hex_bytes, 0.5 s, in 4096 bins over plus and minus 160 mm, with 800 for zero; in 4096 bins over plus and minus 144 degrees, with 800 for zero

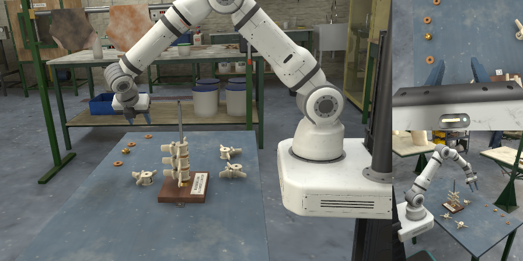R -211 358 1152, 9 78 62, 99 0 -15, 52. Base. Camera 557, -2 33 94, 100 6 0

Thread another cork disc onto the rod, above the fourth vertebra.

B885C6D797BB832849876800800800
